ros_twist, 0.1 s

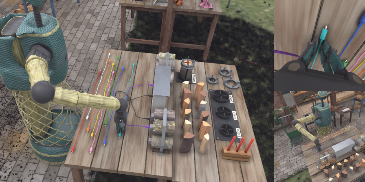R 644 -507 24, -1 0 -100, -100 9 1, 20. Base. Camera 710 -1628 1405, 2 74 -68, 100 2 5

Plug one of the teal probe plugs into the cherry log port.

twist: {linear: {x: 0.009, y: -0.001, z: -0.021}, angular: {x: 0.00, y: 0.00, z: 0.00}}
gripper: {position: 0.020}
cmd_vel: {linear: {x: 0.000, y: 0.000}, angular: {z: 0.00}}
